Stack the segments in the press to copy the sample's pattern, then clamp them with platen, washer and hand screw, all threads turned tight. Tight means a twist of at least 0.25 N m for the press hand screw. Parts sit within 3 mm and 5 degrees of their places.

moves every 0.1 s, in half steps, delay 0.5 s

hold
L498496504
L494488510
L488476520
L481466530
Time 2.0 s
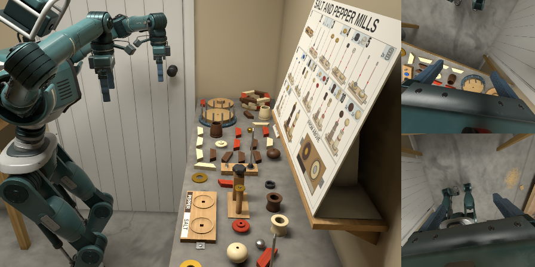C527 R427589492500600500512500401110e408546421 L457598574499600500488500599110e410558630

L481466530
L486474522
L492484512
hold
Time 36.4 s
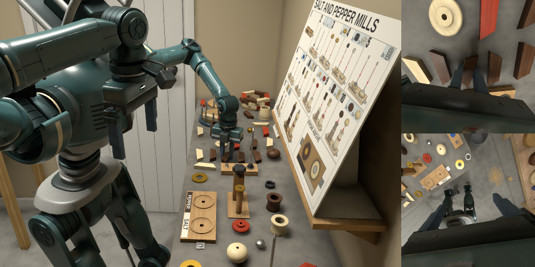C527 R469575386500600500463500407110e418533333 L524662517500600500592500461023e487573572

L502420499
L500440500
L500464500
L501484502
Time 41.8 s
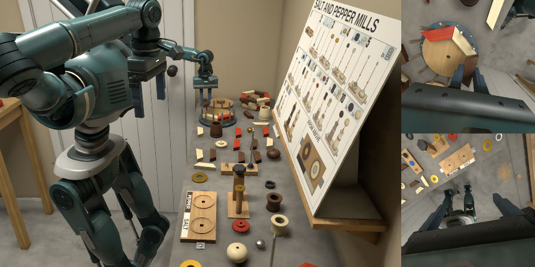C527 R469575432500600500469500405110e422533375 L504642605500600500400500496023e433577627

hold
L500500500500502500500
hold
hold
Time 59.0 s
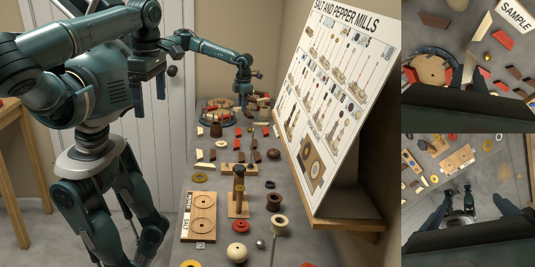C527 R469575432500600500469500405110e422533375 L544641589501600499519499402023e478571618

L477504543500532500500
L486504524500518500500
L493504510
L499502503
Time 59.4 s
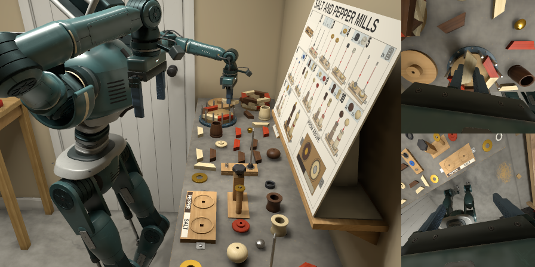C527 R469575432500600500469500405110e422533375 L531641613500600500461500408023e457574626

hold
hold
hold
L500500500500502500500
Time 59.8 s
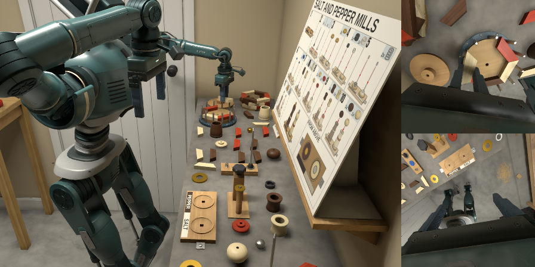C527 R469575432500600500469500405110e422533375 L527642619501600500446500416023e453576627

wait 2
L503508497
L504520494499500503500
L502536495
L499548498
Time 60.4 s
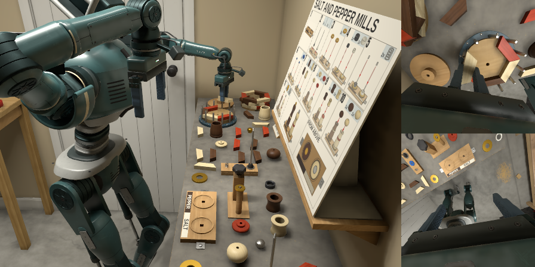C527 R469575432500600500469500405110e422533375 L527642620501600500446500416023e453576627

L498542501
L499528503
L497518503
L495512504
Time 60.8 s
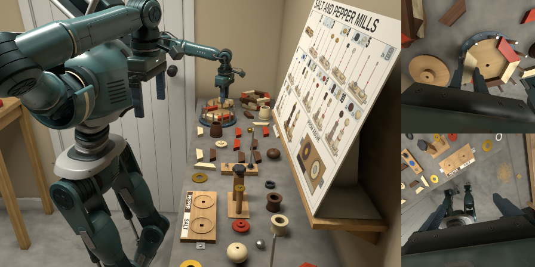C527 R469575432500600500469500405110e422533375 L528644619500600499446499416023e454575627

L497506503
hold
hold
hold
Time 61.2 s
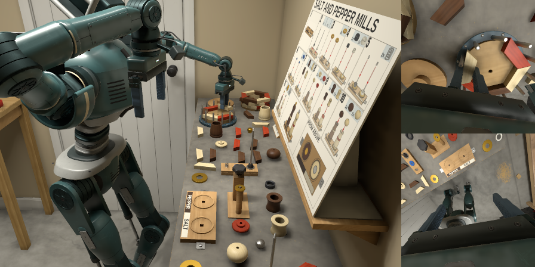C527 R469575432500600500469500405110e422533375 L528653619499600499446499416023e457575626

hold
L500500500500502500513
hold
L500500500500500500500
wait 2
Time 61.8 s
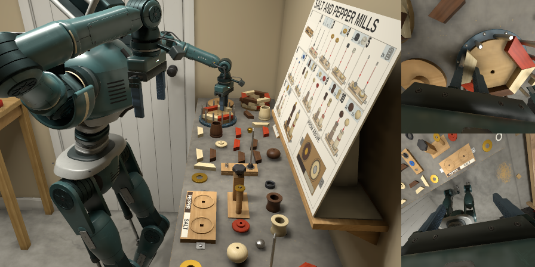C527 R469575432500600500469500405110e422533375 L527654619499600499446499416023e456575626

hold
L500488500
L502472499
L511450500500506500500
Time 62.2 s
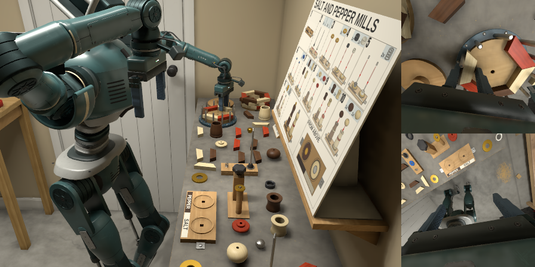C527 R469575432500600500469500405110e422533375 L527654619500600499445499416036e456575626

L522440499500514500500
L545452498500528500500
L568472496502544499500
L592488496502558499500
L601498497503566501500
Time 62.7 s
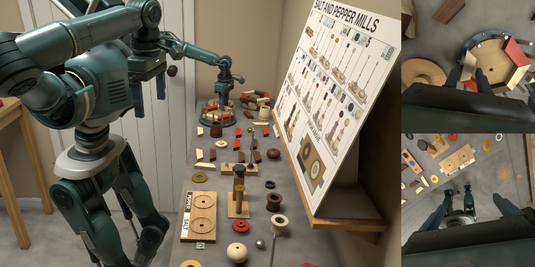C527 R469575432500600500469500405110e422533375 L527650619499600499445499417036e456575626

L592508496503560501500e596484455
Re499494498 L573518496502548499500e577488457
L544526500500530500500
L521526502500514500500
